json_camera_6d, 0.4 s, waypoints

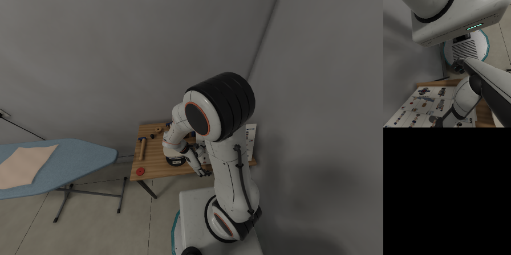R 117 172 773, 77 -8 63, -2 99 14, 136, tips 21 -41 161, 30 172 159, 6 173 161, -18 174 155, -41 170 127. Base. Camera 920, 0 -64 -76
{"arm": {"position": [0.117, 0.172, 0.773], "rotation": [0.638, 0.119, -0.761, -0.015, 0.990, 0.142], "gripper": 0.136, "thumb": [0.021, -0.041, 0.161], "index": [0.030, 0.172, 0.159], "middle": [0.006, 0.173, 0.161], "ring": [-0.018, 0.174, 0.155], "little": [-0.041, 0.170, 0.127]}, "base": [0.000, 0.000, 0.000]}

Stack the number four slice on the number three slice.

{"arm": {"position": [0.107, 0.136, 0.785], "rotation": [0.509, 0.474, -0.719, -0.377, 0.873, 0.309], "gripper": 0.136, "thumb": [0.021, -0.042, 0.161], "index": [0.030, 0.172, 0.159], "middle": [0.006, 0.173, 0.161], "ring": [-0.018, 0.174, 0.155], "little": [-0.042, 0.170, 0.127]}, "base": [0.000, 0.000, 0.000]}
